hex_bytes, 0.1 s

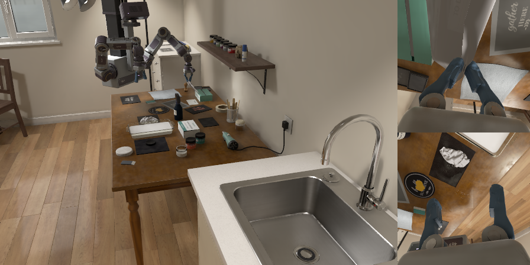R -386 575 2096, 0 100 0, -52 0 -86, 72. L -94 729 2606, 1 100 0, -97 0 -24, 2. Base. Camera 898, -1 42 91, 100 2 0

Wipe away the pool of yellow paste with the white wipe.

80080080080080080000083689178D800800800FFF800800800
